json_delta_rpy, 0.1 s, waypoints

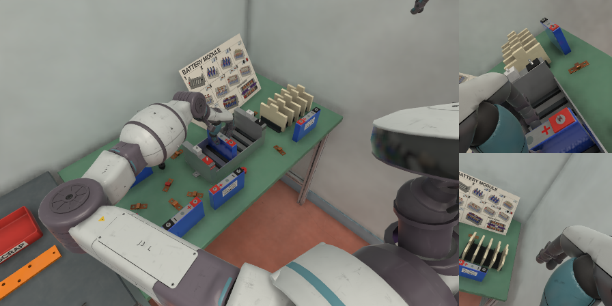R 476 -545 546, 0 0 -100, 100 0 0, 119, tips 21 -13 152, 30 130 154, 6 130 155. L 762 4 108, 3 1 -100, -26 96 0, 27, tips 21 -34 153, 30 -82 155, 5 -82 155. Base. Camera 101 331 850, 58 -32 -75, -50 -87 -2

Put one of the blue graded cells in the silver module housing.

{"right": {"position": {"x": 0.1, "y": 0.0, "z": 0.3}, "rotation": {"roll": 0.0, "pitch": 0.1, "yaw": 0.0}, "thumb": {"thumb_x": -0.1, "thumb_y": 0.0, "thumb_z": 0.0}}, "left": {"position": {"x": -0.5, "y": -0.5, "z": -0.9}, "rotation": {"roll": 0.1, "pitch": 0.9, "yaw": -0.4}, "grip": 0.33, "thumb": {"thumb_x": 0.0, "thumb_y": 6.0, "thumb_z": 1.0}, "index": {"index_x": 0.0, "index_y": -6.0, "index_z": 0.0}, "middle": {"middle_x": 0.0, "middle_y": -6.0, "middle_z": 0.0}}, "base": {"forward": -0.3, "left": 0.5, "turn_left": 0.0}}
